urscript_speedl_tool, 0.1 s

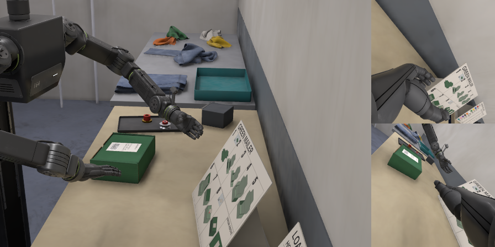R -242 645 1159, 13 97 19, 55 -23 80, 25, tips 46 87 63, 22 121 81, 4 129 85, -15 121 82, -34 104 71. L 26 585 1516, 10 -12 -99, -87 -49 -3, 62, tips 13 -2 105, 18 -76 106, 4 -76 105, -11 -77 102, -22 -75 92. Base. Camera 787, 1 36 93, 100 -2 0

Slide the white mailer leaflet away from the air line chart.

halt
